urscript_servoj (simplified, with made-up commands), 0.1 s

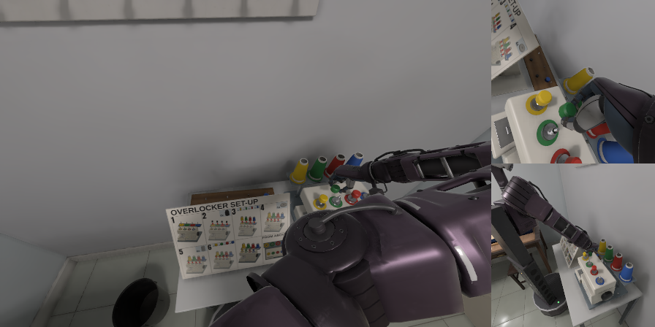R joints 51 134 -110 109 4 20 77, 121 -527 276, 0 0 -100, 99 -10 0, 13, tips 13 21 104, 13 55 105, 5 38 53, -8 35 47, -18 35 43. Torso joints 769. Base. Head -45 46. Camera 105 -60 751, 49 -49 -72, -71 -71 0
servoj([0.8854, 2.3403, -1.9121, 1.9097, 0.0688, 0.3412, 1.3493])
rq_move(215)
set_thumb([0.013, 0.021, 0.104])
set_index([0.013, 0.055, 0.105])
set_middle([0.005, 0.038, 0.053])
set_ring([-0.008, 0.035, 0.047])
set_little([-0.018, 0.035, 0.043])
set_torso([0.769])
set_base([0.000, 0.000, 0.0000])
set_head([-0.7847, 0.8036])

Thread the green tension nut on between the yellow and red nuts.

servoj([0.9402, 2.3433, -1.9920, 1.8332, 0.0378, 0.4465, 1.2801])
rq_move(255)
set_thumb([0.014, 0.033, 0.101])
set_index([0.015, 0.045, 0.102])
set_base([0.000, 0.000, 0.0001])
set_head([-0.7822, 0.8040])
